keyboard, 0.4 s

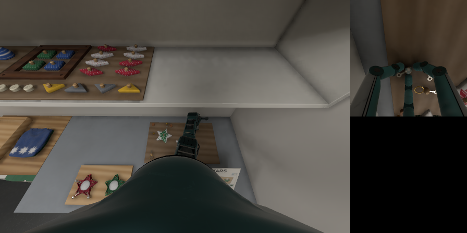R 148 854 481, 0 100 0, -48 0 -88, 24, tips 0 -20 152, 18 10 152, -18 10 152. Base. Camera 878, 0 83 56, 100 0 0

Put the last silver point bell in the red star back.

> x9 thumb 0 4 0 index -3 -2 0 middle 4 -2 0
